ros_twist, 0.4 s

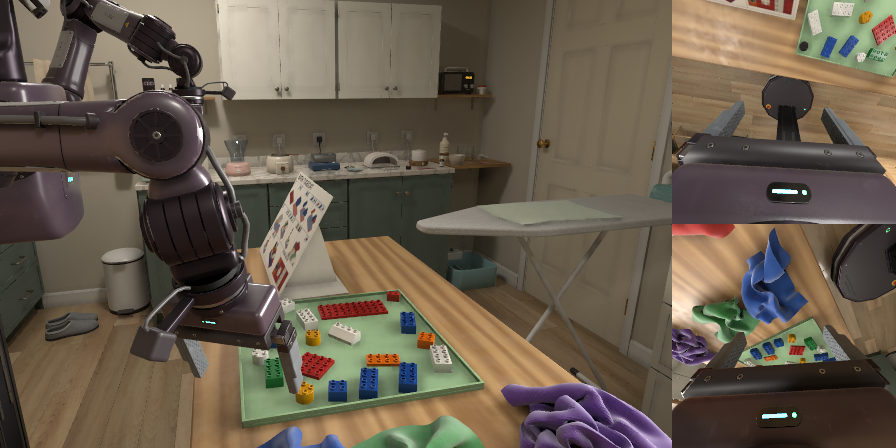R 375 -542 198, 22 26 -94, -80 60 -2, 110. L 370 66 370, 0 0 -100, 0 -100 0, 110. Base. Camera 319 -1004 497, 33 91 -27, 94 -34 -1

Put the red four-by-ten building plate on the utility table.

right_twist: {linear: {x: 0.053, y: 0.083, z: -0.154}, angular: {x: -0.20, y: -0.08, z: 1.09}}
right_gripper: {position: 0.110}
left_twist: {linear: {x: 0.001, y: 0.000, z: 0.000}, angular: {x: 0.00, y: 0.00, z: 0.00}}
left_gripper: {position: 0.110}
cmd_vel: {linear: {x: 0.000, y: 0.000}, angular: {z: 0.000}}
